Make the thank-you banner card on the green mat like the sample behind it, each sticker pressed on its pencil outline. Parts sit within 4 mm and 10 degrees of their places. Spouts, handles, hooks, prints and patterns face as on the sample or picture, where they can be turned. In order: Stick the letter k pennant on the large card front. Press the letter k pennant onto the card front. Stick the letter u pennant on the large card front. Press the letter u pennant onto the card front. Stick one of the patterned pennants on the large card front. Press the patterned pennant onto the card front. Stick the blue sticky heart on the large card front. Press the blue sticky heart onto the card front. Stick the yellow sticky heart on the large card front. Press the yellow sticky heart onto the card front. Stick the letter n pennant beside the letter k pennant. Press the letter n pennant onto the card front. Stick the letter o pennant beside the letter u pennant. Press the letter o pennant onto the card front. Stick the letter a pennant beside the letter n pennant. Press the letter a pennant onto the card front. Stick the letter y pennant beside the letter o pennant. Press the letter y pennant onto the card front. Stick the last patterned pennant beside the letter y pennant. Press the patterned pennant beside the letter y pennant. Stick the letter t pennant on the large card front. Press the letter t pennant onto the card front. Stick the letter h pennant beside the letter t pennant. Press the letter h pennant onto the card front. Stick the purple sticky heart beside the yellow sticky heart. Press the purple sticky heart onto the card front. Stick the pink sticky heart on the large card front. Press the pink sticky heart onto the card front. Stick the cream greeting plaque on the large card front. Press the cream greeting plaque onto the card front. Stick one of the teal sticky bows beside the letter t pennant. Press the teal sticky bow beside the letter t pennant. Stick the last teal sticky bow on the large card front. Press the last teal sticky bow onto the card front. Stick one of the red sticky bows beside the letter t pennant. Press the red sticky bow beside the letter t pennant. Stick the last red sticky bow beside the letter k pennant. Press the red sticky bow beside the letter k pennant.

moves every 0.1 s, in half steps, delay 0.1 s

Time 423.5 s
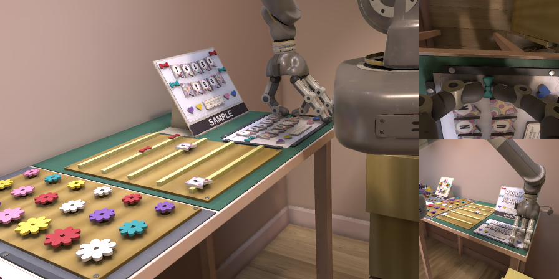C518 R550581543505600497581494441010t500481658i530610668m500515661r470612667e519451472

R507482493t500501500i500505497m500501500r500504497
R515490489500500498500i500509493r500507494
R515500491i500511492r500506495
R513508491i500509493r500505496
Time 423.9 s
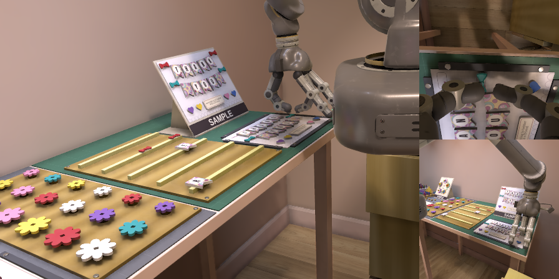C518 R552578541505600497581494441010t500482658i530615664m500515661r470614666e520449471

R508512495i500506495r500505496
R502512498i500504497
R500512500r500505496
R500512500r500505496
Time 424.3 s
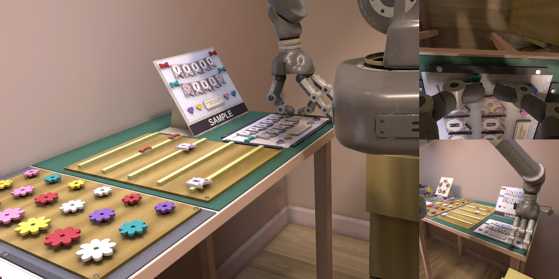C518 R553580541505600497581494441010t500483657i530624657m500515661r470616664e520449472

Rr500505496
R502510498r500505495
Rt500498503r500504496
Rr500504496
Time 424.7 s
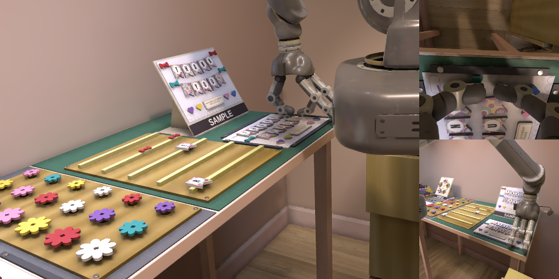C518 R553581541504600497581495441009t500484656i530625657m500515661r470621661e521450472

R502506498t500497504r500503497
R502498498
R502484496t500494504m500502499
R491466491r500503497
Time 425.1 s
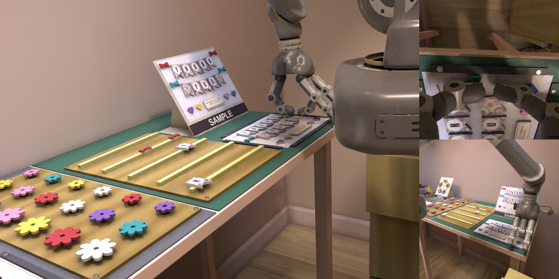C518 R553580540505600497581495441010t500482658i530624657m500516661r470619662e521449472

R478452482t500498500r500503497
R459454463m500501500r500506494
R439464447t500501498
R428476438
